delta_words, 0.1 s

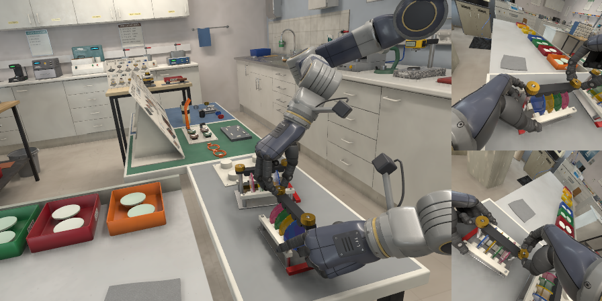R 88 312 590, 1 100 -1, -93 0 -37, 15, tips 9 32 123, 23 61 124, 7 61 124, -10 43 56, -22 42 51. L 121 377 479, -21 65 73, 96 1 27, 61, tips 16 4 125, 17 -99 126, 6 -45 63, -11 -43 56, -22 -42 51. Base. Camera 1274, -3 35 94, 100 8 0

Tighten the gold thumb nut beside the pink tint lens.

R left 2 near 1 cw 9 close 15t513528489i498489496m499489494r499500500l500500500 L right 1 down 1 away 1 cw 1 close 15t499467500i501536501m500500500r500500500l500500500 B500500500
